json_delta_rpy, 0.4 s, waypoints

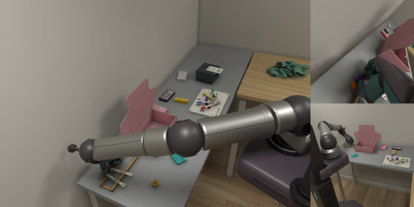R 572 385 10, -4 6 -100, 48 -87 -7, 8, tips 17 31 106, 18 64 108, 6 44 74, -10 40 66, -21 39 60. Base. Camera -85 689 840, 60 -53 -59, -69 -72 -5

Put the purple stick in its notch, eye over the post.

{"arm": {"position": {"x": 0.0, "y": 0.6, "z": -0.1}, "rotation": {"roll": -0.1, "pitch": 0.1, "yaw": 0.5}, "grip": 0.00, "thumb": {"thumb_x": 0.0, "thumb_y": 3.4, "thumb_z": -0.4}, "index": {"index_x": 0.7, "index_y": -6.5, "index_z": 0.1}, "middle": {"middle_x": 0.0, "middle_y": -0.1, "middle_z": -0.2}, "ring": {"ring_x": 0.0, "ring_y": 0.2, "ring_z": -0.4}, "little": {"little_x": 0.2, "little_y": -0.1, "little_z": 0.0}}, "base": {"forward": 0.1, "left": 0.0, "turn_left": 0.0}}
